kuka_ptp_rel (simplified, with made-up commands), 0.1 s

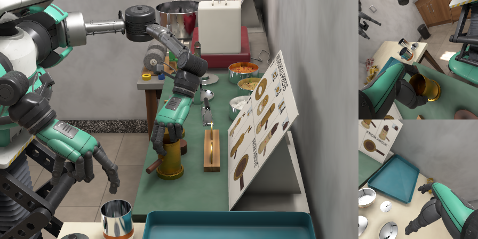R joints -9 72 50 121 78 -90 16, 415 -427 242, 0 0 -100, 100 0 0, 96, tips 15 -12 123, 24 105 124, 6 106 125, -10 40 66, -21 39 60. L joints 99 30 -95 86 124 -67 -66, 475 -1 89, 1 0 -100, 40 92 1, 53, tips 16 -12 124, 24 -80 125, 6 -79 125, -10 -43 56, -22 -42 51. Torso joints 221. Camera 793 -1240 803, -20 87 -45, 98 20 -4

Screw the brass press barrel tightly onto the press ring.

L: PTP_REL {A1 -0.65, A2 -4.58, A3 0.96, A4 -6.17, A5 -0.05, A6 -8.29, A7 -10.09}
L: GRIP(38.3)
